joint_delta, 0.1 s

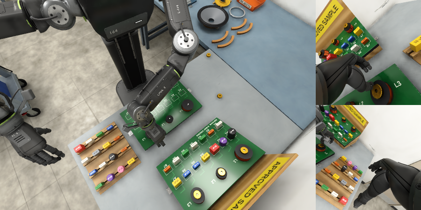R joints 23 101 -19 115 -89 53 -164, 455 -410 245, 0 0 -100, 99 14 0, 81, tips 13 -10 103, 18 89 104, 3 90 105, -11 90 102, -24 88 86. L joints 75 -9 -98 60 43 -78 94, 574 -116 39, -1 0 -100, -97 -24 1, 30, tips 5 -21 103, 20 -63 106, 5 -64 105, -9 -34 56, -18 -33 50. Torso joints 742. Base. Camera 658 -136 702, -32 15 -94, 48 87 -2

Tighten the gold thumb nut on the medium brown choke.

R502502497500502498499500t500500500 L496483500498495490512500t509501501i500500500m501500501r500500500l500500500 B500500500
